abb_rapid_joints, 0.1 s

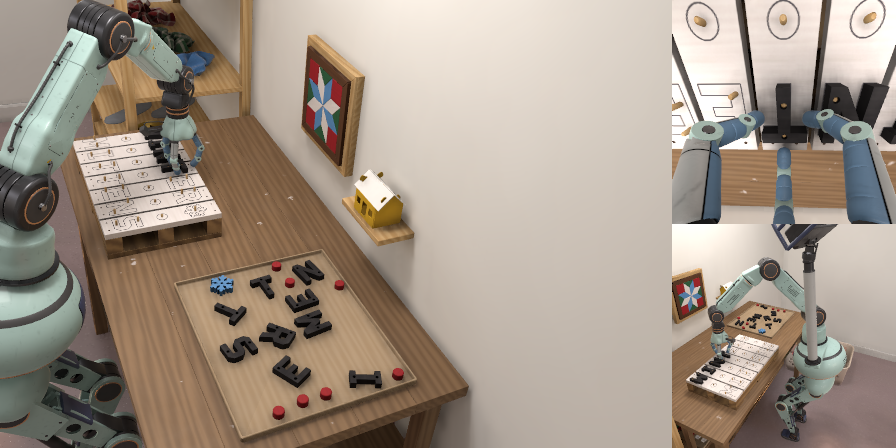R joints -39 32 95 -10 47 -12, 391 329 93, 0 -3 -100, 53 85 -2, 51, tips 0 -34 147, 28 16 147, -29 17 147. Torso joints 246. Base. Camera -41 -1250 1077, 42 70 -58, 88 -46 9
MoveAbsJ [-39.4,31.7,95.1,-9.8,47.2,-12.5], vmax, fine, tool0;
g_MoveTo 50.8;
Set_thumb [0.0,-33.6,146.8];
Set_index [28.4,16.0,146.7];
Set_middle [-29.4,17.0,146.6];
Set_torso [246.2];
Set_base [0.0,0.0,0.0];

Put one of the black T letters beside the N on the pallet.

MoveAbsJ [-39.4,31.4,95.1,-9.8,47.6,-12.5], vmax, fine, tool0;
g_MoveTo 52.2;
Set_thumb [0.0,-33.8,146.5];
Set_index [30.3,17.9,147.3];
Set_middle [-29.5,17.3,146.4];
